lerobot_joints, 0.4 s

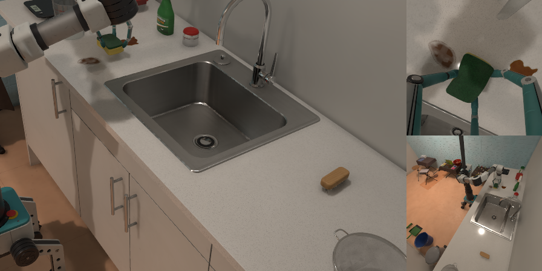R joints 121 21 -99 103 111 -85 78, 565 16 966, 0 0 -100, 100 2 0, 65, tips 0 -39 200, 33 20 200, -33 20 200. Torso joints 246. Base. Camera -216 -1502 1852, 50 62 -60, 81 -58 8
{"j1.pos": 121.5, "j2.pos": 21.3, "j3.pos": -99.1, "j4.pos": 103.3, "j5.pos": 111.4, "j6.pos": -85.1, "j7.pos": 78.2, "grip.pos": 37, "thumb_x.pos": 0.0, "thumb_y.pos": -39.4, "thumb_z.pos": 200.0, "index_x.pos": 32.6, "index_y.pos": 20.1, "index_z.pos": 200.2, "middle_x.pos": -32.9, "middle_y.pos": 20.2, "middle_z.pos": 200.1, "t1.pos": 246.5, "forward.pos": 0.0, "left.pos": 0.0, "turn_left.pos": 0.0}

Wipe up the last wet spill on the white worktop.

{"j1.pos": 117.0, "j2.pos": 6.6, "j3.pos": -99.5, "j4.pos": 79.1, "j5.pos": 109.7, "j6.pos": -86.8, "j7.pos": 69.4, "grip.pos": 28, "thumb_x.pos": 0.0, "thumb_y.pos": -33.9, "thumb_z.pos": 198.9, "index_x.pos": 29.2, "index_y.pos": 17.0, "index_z.pos": 199.7, "middle_x.pos": -29.1, "middle_y.pos": 16.7, "middle_z.pos": 199.6, "t1.pos": 247.1, "forward.pos": 0.0, "left.pos": 0.1, "turn_left.pos": 0.0}
